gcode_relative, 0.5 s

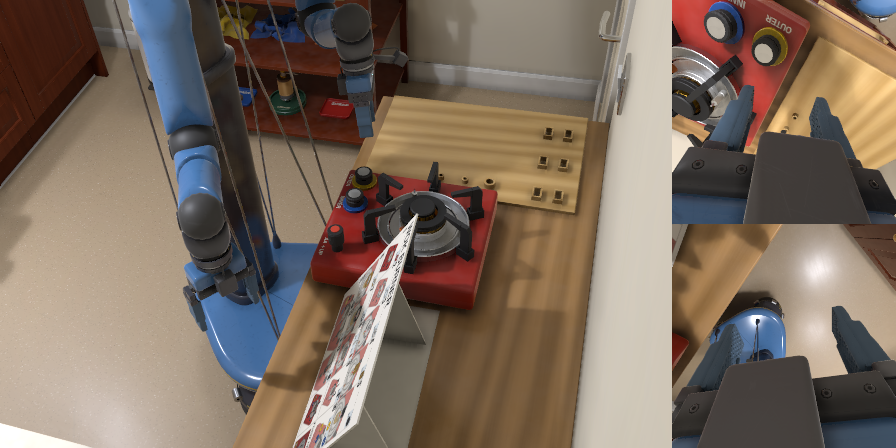R 403 -487 146, 4 -3 -100, -34 -94 2, 94. L 348 28 187, 19 -12 -97, -53 82 -21, 60. Base. Camera 1166 -1031 1259, -46 52 -71, 80 60 -8

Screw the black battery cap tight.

T2 G91 G1 X-18.7 Y47.6 Z-13.5 A-0.3 B2.4 C9.5 S59.8
